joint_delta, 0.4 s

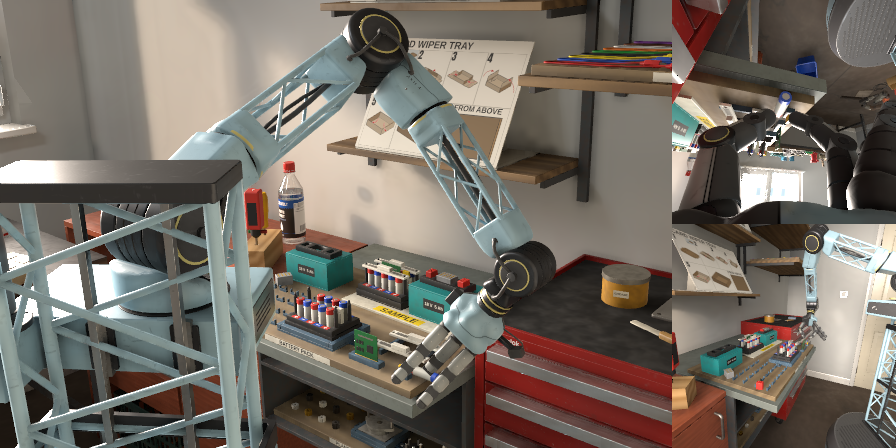R joints 28 64 -42 113 73 76 81, 407 -363 925, 28 55 -79, -92 39 -5, 16, tips 0 -23 174, 30 123 158, 0 16 175, -30 122 159. Torso joints 666. Base. Camera -934 -416 1633, 94 16 -31, 16 -99 -4

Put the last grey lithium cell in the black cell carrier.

R533512516506540528559510t500497502i500502499m500507503r500503498
